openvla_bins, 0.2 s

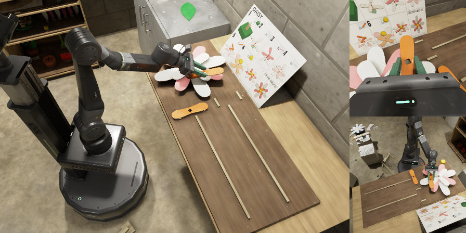R 137 -212 1278, 86 30 42, 0 81 -59, 34. Base. Camera 1873, 1 -56 -83

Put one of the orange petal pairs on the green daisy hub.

108 101 140 131 117 140 1 128 128 128
